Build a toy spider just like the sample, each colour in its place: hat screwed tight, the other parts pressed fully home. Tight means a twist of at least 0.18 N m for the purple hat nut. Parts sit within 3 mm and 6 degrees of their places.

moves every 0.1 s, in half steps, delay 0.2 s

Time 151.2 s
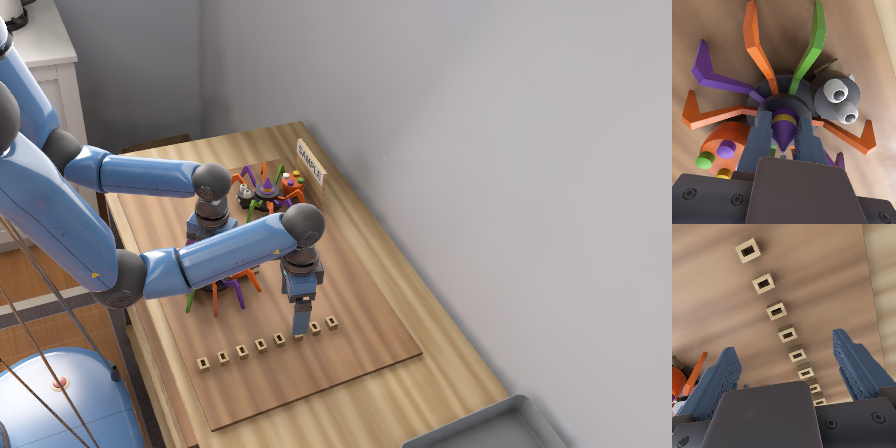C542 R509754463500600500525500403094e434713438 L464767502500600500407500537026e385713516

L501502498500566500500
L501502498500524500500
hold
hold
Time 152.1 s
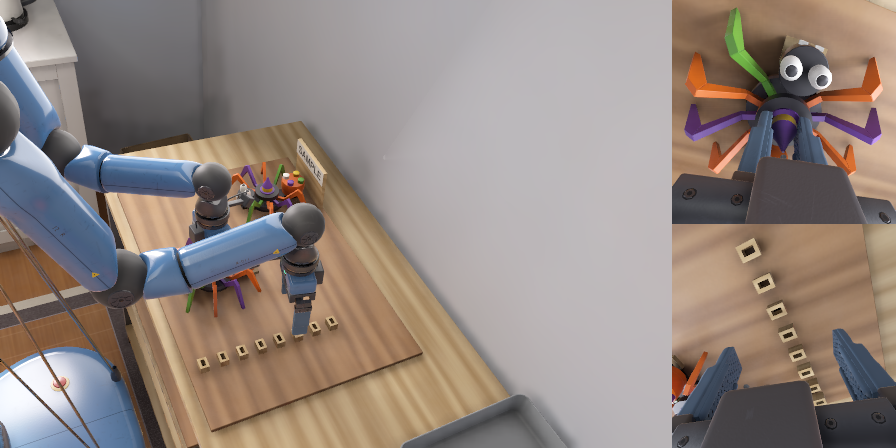C542 R509754463500600500525500403094e434713438 L464767502500600500444500583025e385713516

hold
hold
hold
hold
L500498500
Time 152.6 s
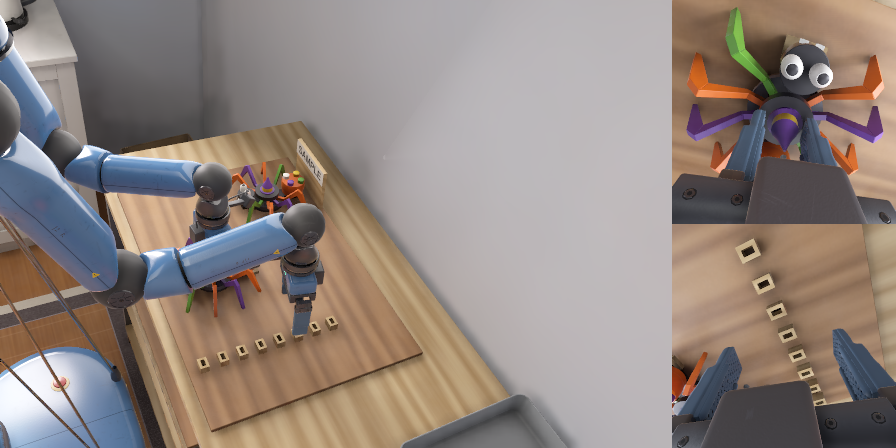C542 R509754463500600500525500403094e434713438 L464767502500600500446500584038e385713516

L500492500
L500470500
L500448504500498500500
L499440522500486500500
L498448547500470500500
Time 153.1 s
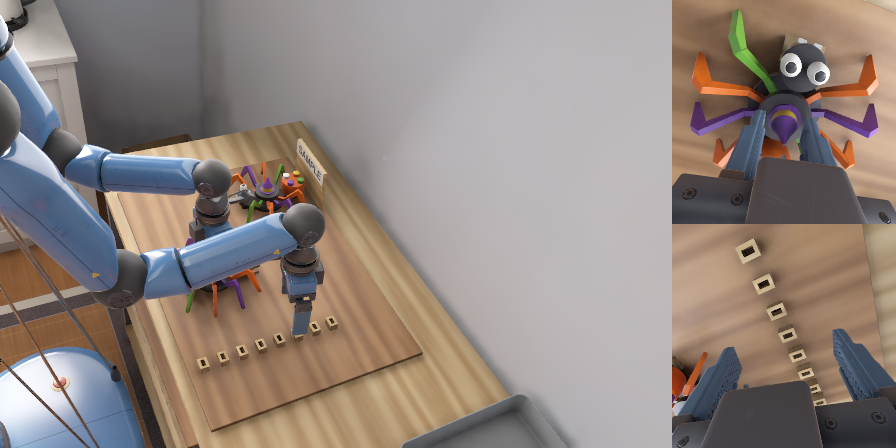C542 R509755463500600500525500403094e434713438 L464764502500600500445500584038e385713516

L499474578500450500500
L499498606499432502540
L499508619499424502540
L498510624502420501540
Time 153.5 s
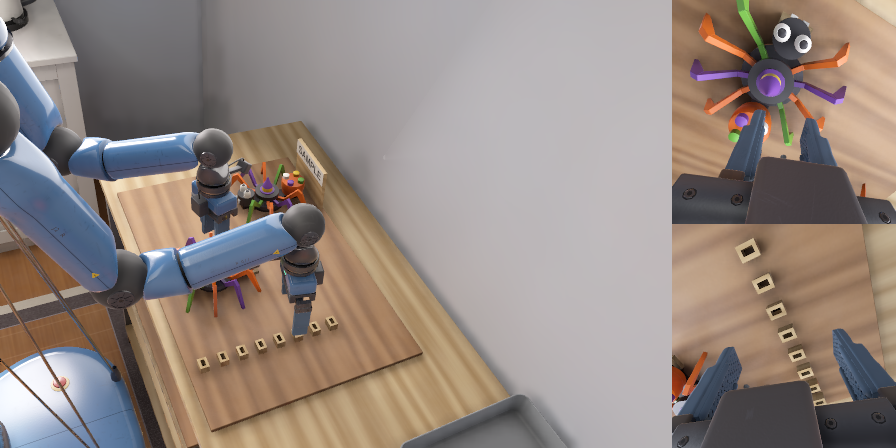C542 R509754463500600500525500403094e434713438 L464753515500600500423501564038e386713521

L497510618502424501540
L498508607502430501540
L499506582502446501540
L500504553501466498528
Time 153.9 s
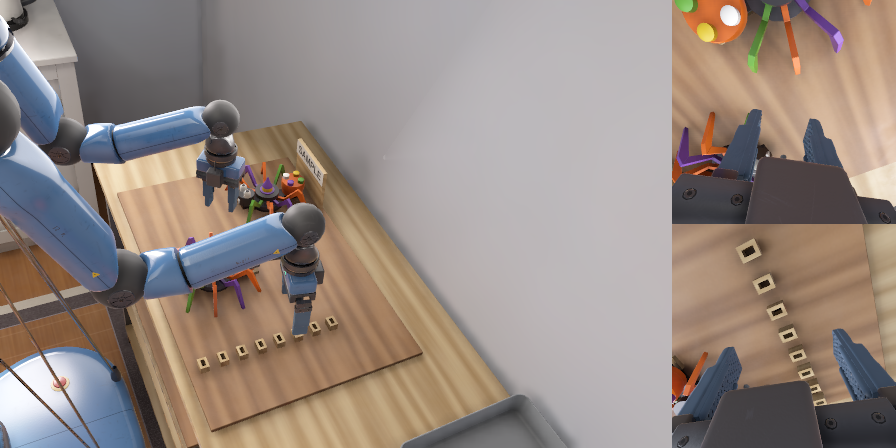C542 R509754463500600500525500403094e434713438 L463754539500600499401500516052e386713528

L499504525501484498500
hold
L500500500502500501500
hold
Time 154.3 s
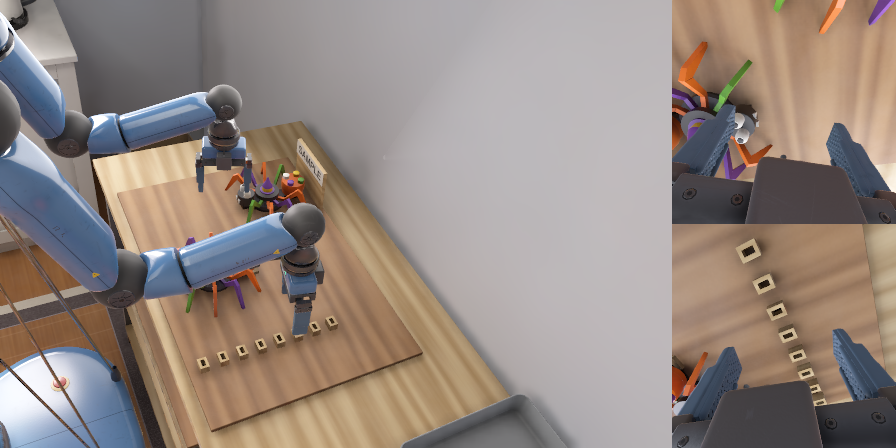C542 R509755463500600500525500403094e434713438 L463755552500600499401500487094e387712532

hold
hold
hold
hold
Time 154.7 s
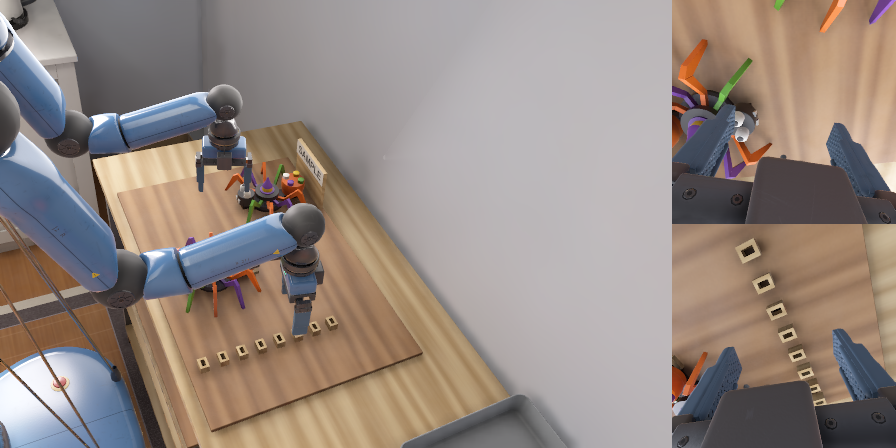C542 R509755463500600500525500403094e434713438 L463755552500600500401500487094e387712532

hold
hold
hold
hold
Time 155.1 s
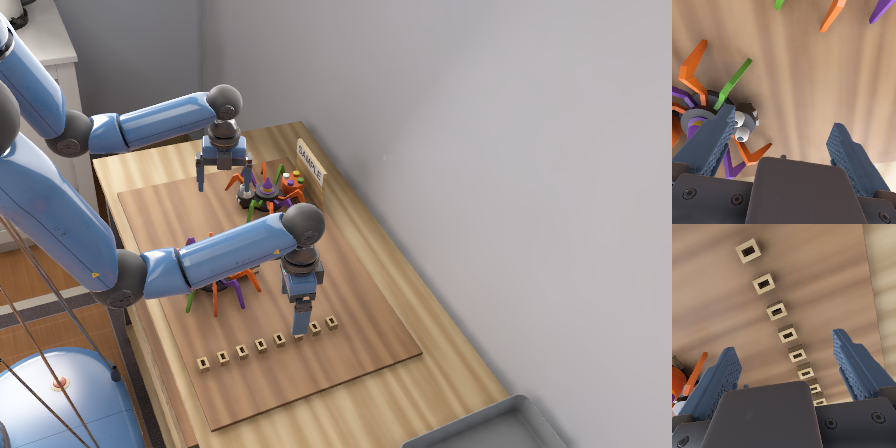C542 R509754463500600500525500403094e434713438 L463755552500600500401500487094e387712532

hold
hold
hold
hold
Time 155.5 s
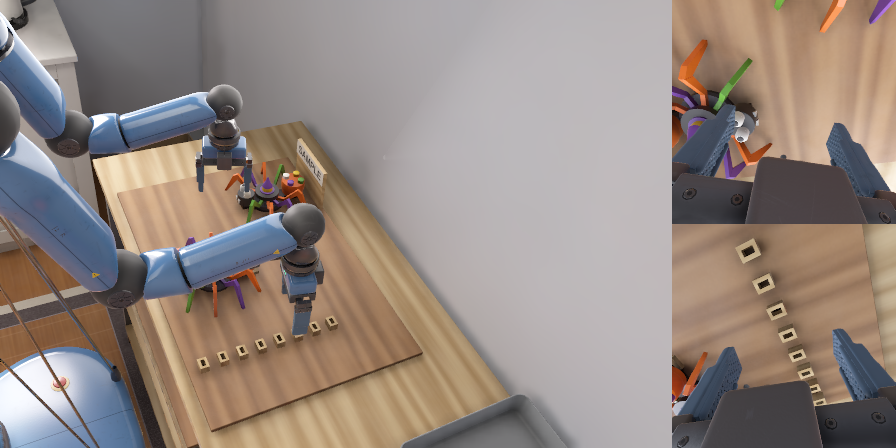C542 R509754463500600500525500403094e434713438 L463755552500600500401500487094e387712532

done
